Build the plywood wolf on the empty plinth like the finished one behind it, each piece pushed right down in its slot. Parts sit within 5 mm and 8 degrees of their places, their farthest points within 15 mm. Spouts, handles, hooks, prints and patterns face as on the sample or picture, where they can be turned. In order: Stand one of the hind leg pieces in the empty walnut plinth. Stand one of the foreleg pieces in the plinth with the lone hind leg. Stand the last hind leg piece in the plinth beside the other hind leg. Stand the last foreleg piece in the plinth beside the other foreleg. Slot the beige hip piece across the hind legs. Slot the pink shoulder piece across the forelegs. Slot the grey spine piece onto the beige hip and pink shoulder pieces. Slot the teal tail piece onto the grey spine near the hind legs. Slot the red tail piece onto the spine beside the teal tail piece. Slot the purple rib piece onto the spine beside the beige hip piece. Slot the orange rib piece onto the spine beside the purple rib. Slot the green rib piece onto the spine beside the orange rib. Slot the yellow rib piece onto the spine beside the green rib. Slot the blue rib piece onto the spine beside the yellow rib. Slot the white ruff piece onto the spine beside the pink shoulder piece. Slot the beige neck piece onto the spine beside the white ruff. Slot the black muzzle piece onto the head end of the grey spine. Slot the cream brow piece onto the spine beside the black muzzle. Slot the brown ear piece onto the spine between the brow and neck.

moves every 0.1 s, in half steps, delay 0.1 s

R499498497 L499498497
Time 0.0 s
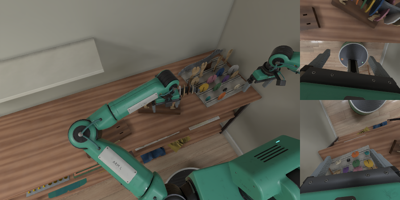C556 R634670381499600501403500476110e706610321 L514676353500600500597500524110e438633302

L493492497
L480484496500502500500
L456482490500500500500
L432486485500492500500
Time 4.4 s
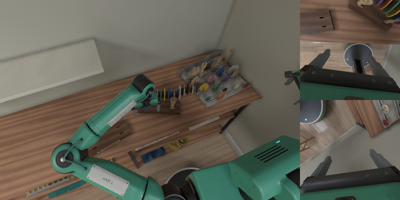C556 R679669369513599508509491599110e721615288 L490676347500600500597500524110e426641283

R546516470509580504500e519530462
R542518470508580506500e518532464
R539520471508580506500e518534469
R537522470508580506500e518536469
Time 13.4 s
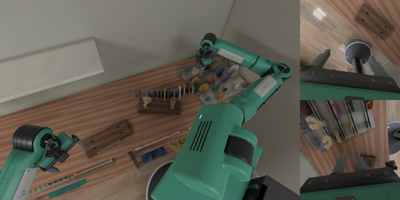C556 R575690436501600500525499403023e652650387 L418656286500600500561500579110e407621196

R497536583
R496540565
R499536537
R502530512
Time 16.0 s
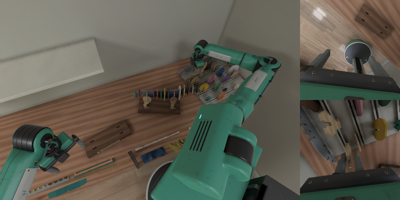C556 R574715457500600501525501403012e645649395 L418656286500600500561500579110e407621196

R498498496
hold
hold
hold
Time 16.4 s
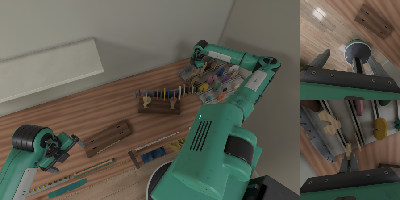C556 R574715457500600501525501403005e645649396 L418656286500600500561500579110e407621196

R501478497500498500500
R497456495500496500500
R483434489500488500500
R470422482500476500500
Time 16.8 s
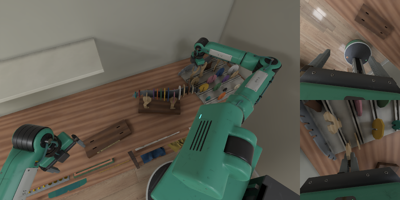C556 R573709456499600501527501404005e645649395 L418656286500600500561500579110e407621196

R464426479502468499500
R460436476501464497500
R456446473499462498500
R456452473500462500500
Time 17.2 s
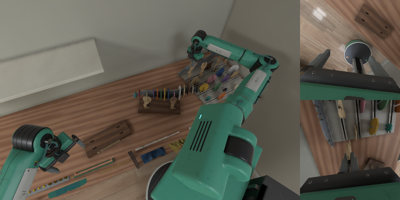C556 R565695452500600501550501413005e642649398 L418656286500600500561500579110e407621196

R456456473500464500500
R456458473500464500500
R455464472500464500500
R455464470500462500500
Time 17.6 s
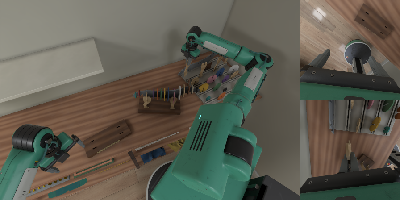C556 R555686446500600502572501430005e637648402 L418656286500600500561500579110e407621196

R454466468500462500500
R451466467502464499500
R449468468502464499500
R449470468500464500500
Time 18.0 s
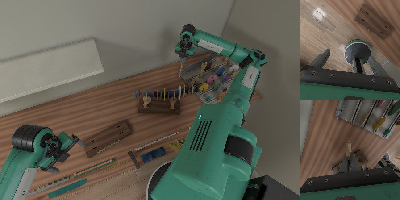C556 R543678439500600503590501457005e628647408 L418656286500600500561500579110e407621196

R449472464500464500500e459486522
R446474463500462500500e457480521
R446474463500462500500e451482524
R446474463500464500500
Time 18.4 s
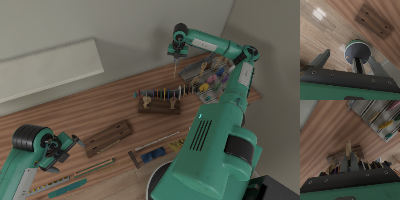C556 R533673433500600503598500480005e622644412 L418656286500600500561500579110e407621196

R443476460501464502500
R443478460501462502500
R443480460500462500500
R442480458500464500500
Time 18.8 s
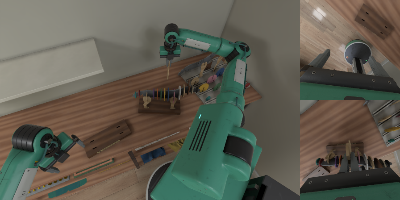C556 R521668425499600503600501509005e611642416 L418656286500600500561500579110e407621196

R441482457501464502500
R440482455501462502500
R441484457500464500500
R441486457500464500500e433482511
